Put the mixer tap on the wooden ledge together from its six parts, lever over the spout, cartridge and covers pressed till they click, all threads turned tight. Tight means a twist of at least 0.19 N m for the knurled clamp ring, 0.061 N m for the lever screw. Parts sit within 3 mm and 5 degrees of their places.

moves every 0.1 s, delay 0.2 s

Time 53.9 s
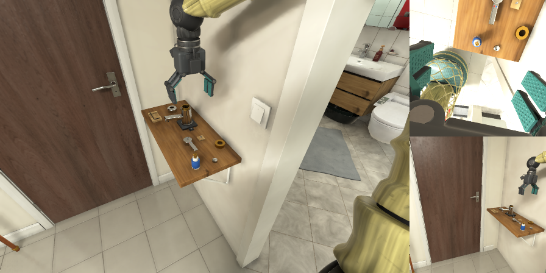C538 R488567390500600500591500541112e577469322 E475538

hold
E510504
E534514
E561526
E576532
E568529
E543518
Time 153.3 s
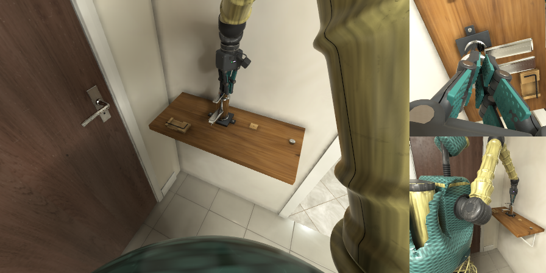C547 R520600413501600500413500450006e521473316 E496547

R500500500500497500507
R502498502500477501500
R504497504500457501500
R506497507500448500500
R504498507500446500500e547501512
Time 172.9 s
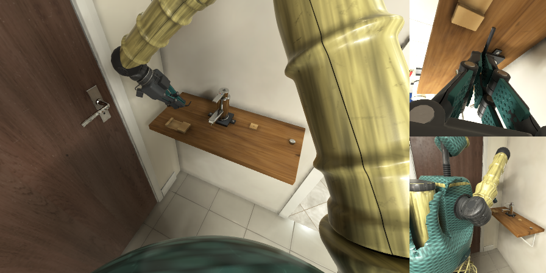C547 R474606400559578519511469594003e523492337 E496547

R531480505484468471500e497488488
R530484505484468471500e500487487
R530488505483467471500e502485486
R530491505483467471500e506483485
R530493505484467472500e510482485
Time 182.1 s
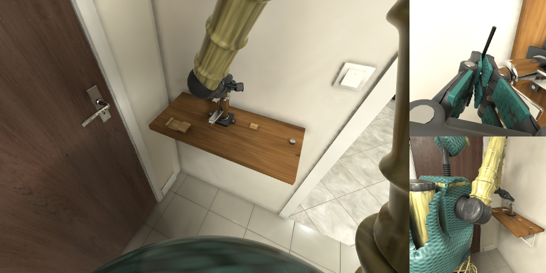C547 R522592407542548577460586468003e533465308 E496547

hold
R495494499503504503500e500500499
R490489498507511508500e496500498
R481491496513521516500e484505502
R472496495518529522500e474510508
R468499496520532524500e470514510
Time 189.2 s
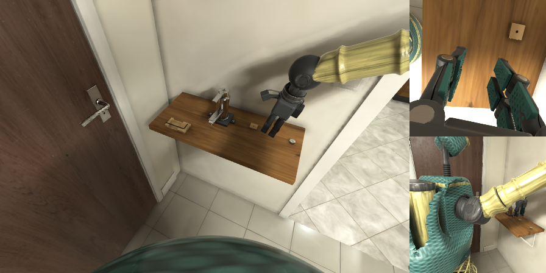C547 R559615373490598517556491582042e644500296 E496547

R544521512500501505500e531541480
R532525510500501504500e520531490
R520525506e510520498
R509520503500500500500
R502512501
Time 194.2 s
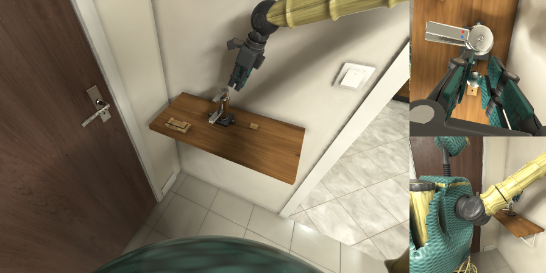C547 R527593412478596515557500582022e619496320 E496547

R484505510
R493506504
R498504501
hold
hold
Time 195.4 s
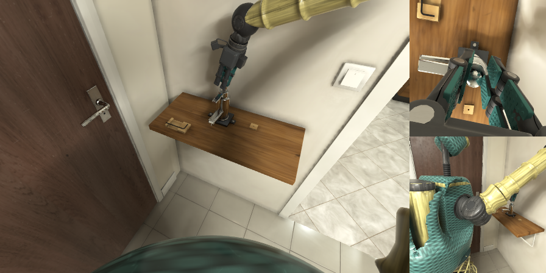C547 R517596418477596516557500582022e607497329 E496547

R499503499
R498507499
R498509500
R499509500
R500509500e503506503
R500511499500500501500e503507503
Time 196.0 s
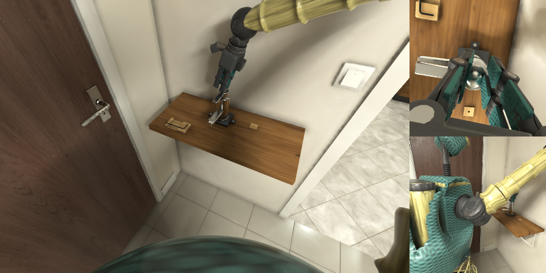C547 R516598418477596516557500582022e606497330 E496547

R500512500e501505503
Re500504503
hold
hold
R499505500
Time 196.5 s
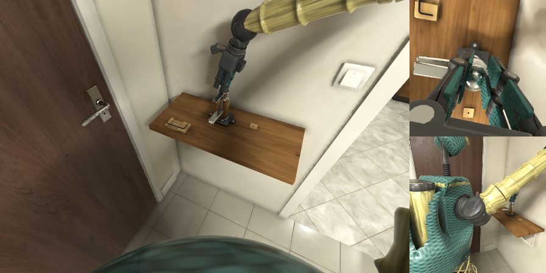C547 R516599418477596516557500582022e607498331 E496547

R499502500500500501500
R500499499501500502500
R500497499
R499496500
hold
hold
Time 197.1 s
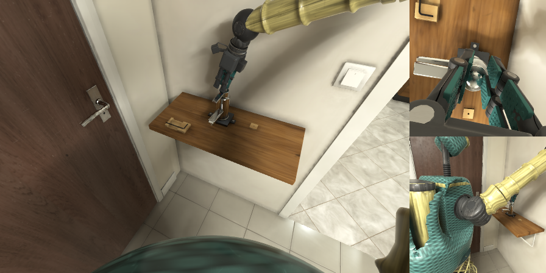C547 R516599417476596517557500582022e608498330 E496547

hold
R500502499
R500503499
hold
hold
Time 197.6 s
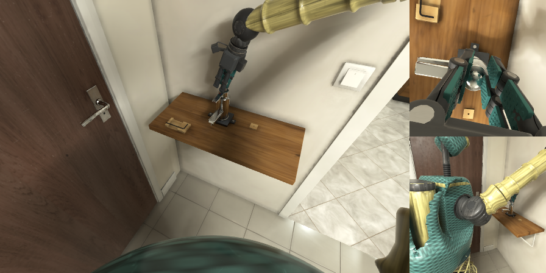C547 R516598417475595517557500582022e608498330 E496547

hold
R500499499500500500511
hold
hold
R500500500
hold
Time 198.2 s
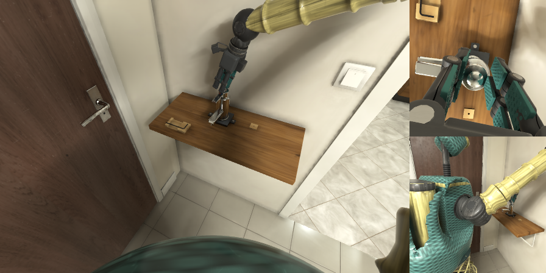C547 R516598417475595517557500582033e608498330 E496547

R500499500499500499500
R500497500499500498500
R499497500
hold
hold
R500500500500500500467
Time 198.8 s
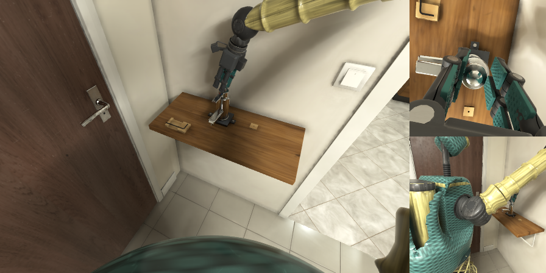C547 R516598417477596516557500582033e607497330 E496547

hold
hold
hold
hold
hold
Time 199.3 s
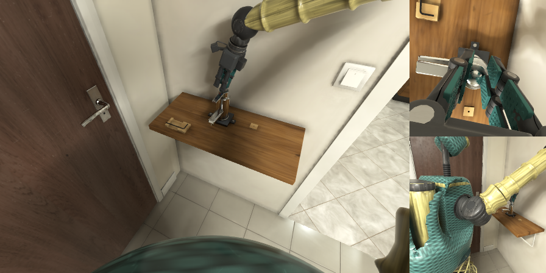C547 R516598417477596516557500582021e607497330 E496547

R500497499
R500495500
R499494500
R498495501
hold
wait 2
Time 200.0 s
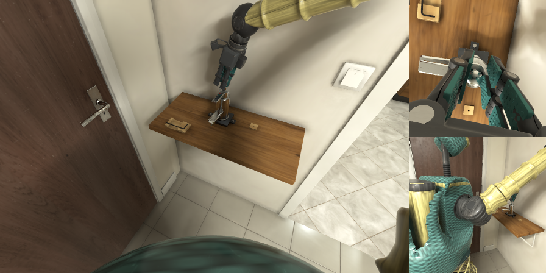C547 R516595418477596516557500582021e607496329 E496547

R500503499
R500506499500500501500
R500507499
R500508500
R500508500e501505503
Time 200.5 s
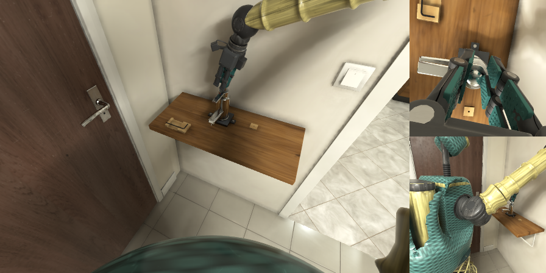C547 R516597418476596516557500582022e607497329 E496547

R499511500e501506504
R500513500
R499514500
R499515500
hold
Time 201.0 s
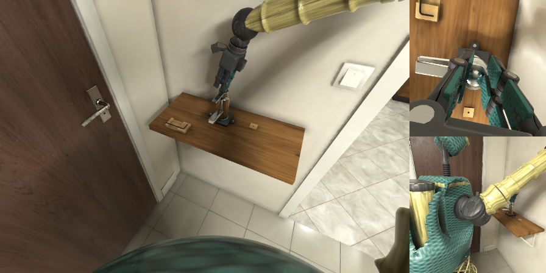C547 R516598418476596517557500582022e608498331 E496547

hold
R499507500500500501500
R499503500
R499500500501500502500
R499497499
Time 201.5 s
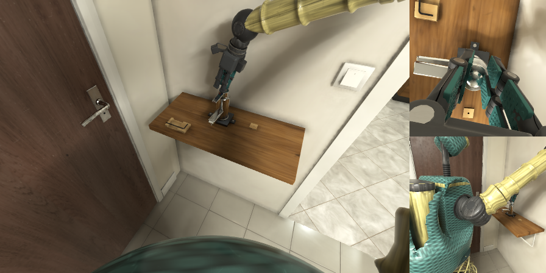C547 R516599418476596517557500582022e608498330 E496547

hold
R499499500
hold
hold
R500501500
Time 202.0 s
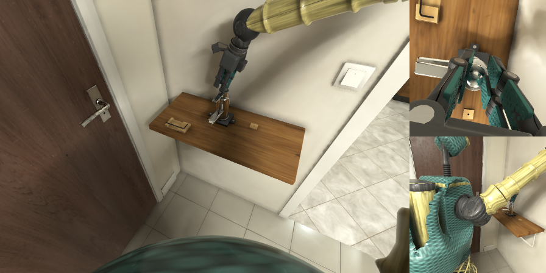C547 R516598417475595517557500582022e609498329 E496547

R500502500500500500510
R499502500500500500509
hold
hold
hold
R500495500
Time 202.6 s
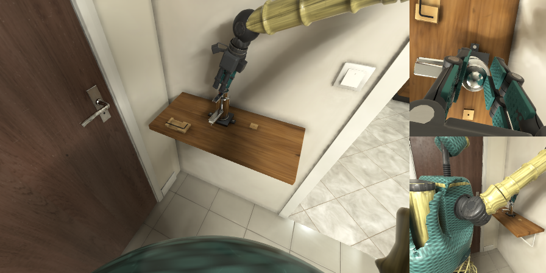C547 R516599418475595518557500582031e609498330 E496547

R500490500498500498500
R498493501492500489500
R496499502487500481500e451492519
R494502502489500482500e455495518
R496501501493500488469
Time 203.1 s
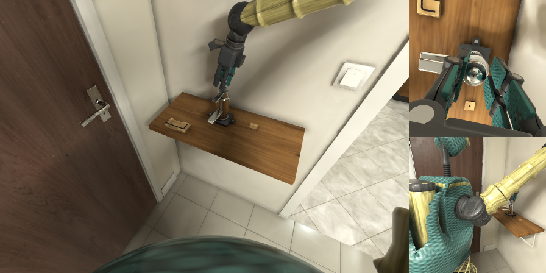C547 R516596418485598510557500582031e603496331 E496547

R501499499496500495500
hold
hold
R499501500
R499503500
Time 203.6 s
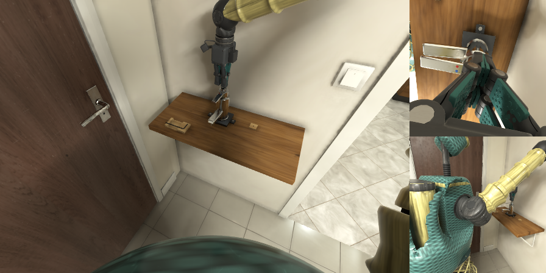C547 R515597418499600500557500582000e590495336 E496547

R500506500
R500508500
R500509500
R500511500
R500513500
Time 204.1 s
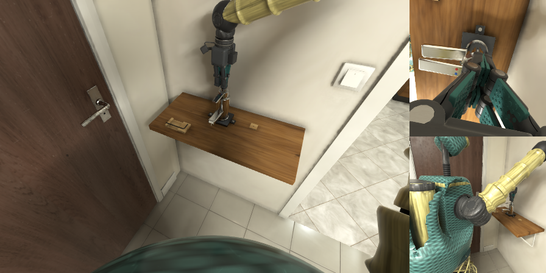C547 R515598419500600500557500582000e590495337 E496547

R500513500500500500500
hold
hold
R500507500
R500502500
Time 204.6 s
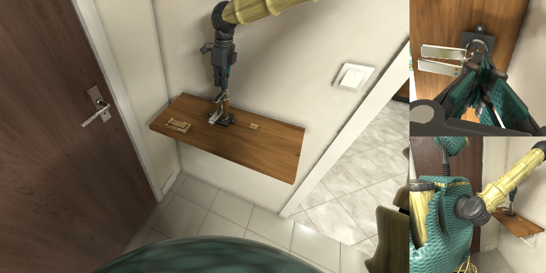C547 R515598419501600500557499582000e589495338 E496547

R500498500
R500495500500500500527
hold
hold
R499500500
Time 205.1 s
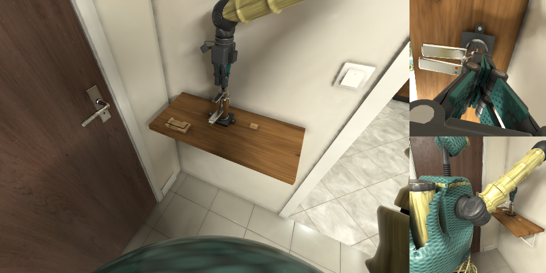C547 R515597418500600500557500582005e589494336 E496547

R500499500501500501500
R500497499505500507500
R501497498509500513500
R504499497510500515500e543508486
R504502498509500514500
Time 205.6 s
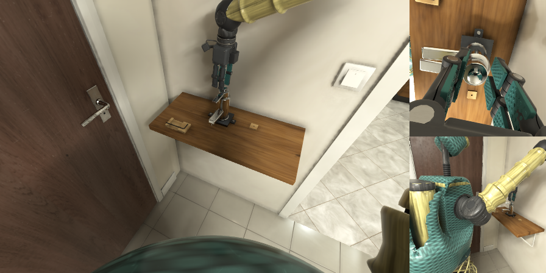C547 R515596418493600505557500582033e593494335 E496547

R501505500506500509500
R499506500
hold
hold
R500500500500500501467
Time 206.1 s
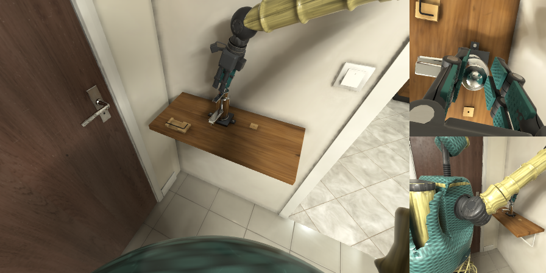C547 R516598418477596516557500582033e607497330 E496547

hold
hold
hold
hold
hold
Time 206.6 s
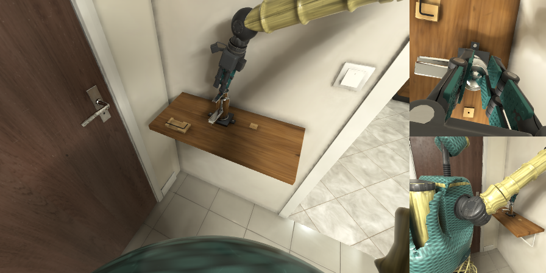C547 R516598418477596516557500582022e607498330 E496547

R499498499
R499497499
R500496500
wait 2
R499496499500500500518
hold
R500498499
hold
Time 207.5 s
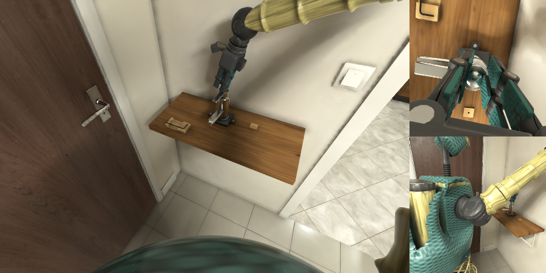C547 R516598418476596516557500582022e607498330 E496547

R500500500
R500492500
R499483498500500500530
R499472489
R499464478e508483479
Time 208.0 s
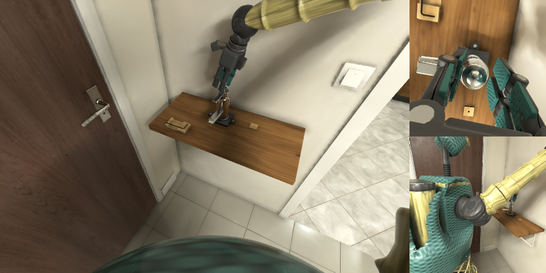C547 R516597418476596516557501582040e608497329 E496547

R499465467e512481474
R499473461e512482472
R499481464e511485475
R499486470e509490481
R499491480e506494488
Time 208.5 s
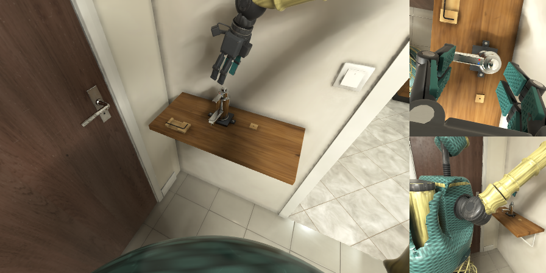C547 R516580404476596516557500582070e612488318 E496547

R499495488e503497493
R499498495e501499498
hold
R500500500
hold
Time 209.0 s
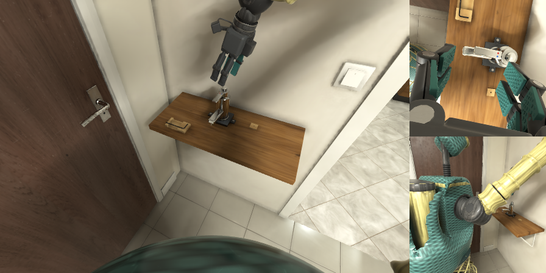C547 R515575394476596516557500582070e615484311 E496547

hold
hold
hold
hold
hold
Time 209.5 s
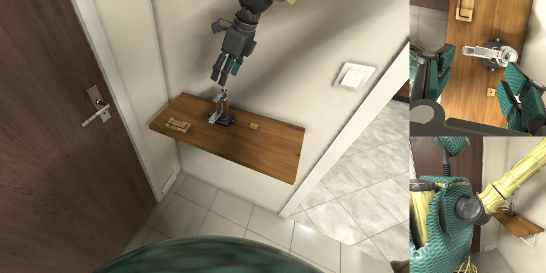C547 R515575394476596516557500583070e615485311 E496547

hold
hold
hold
hold
hold
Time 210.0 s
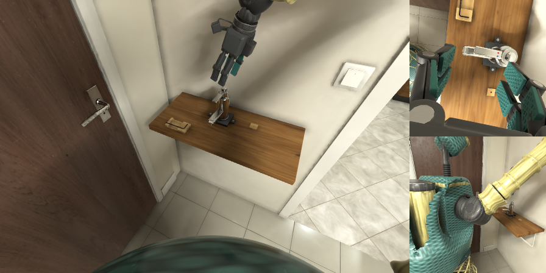C547 R515575394476596516556501583070e615484311 E496547

done
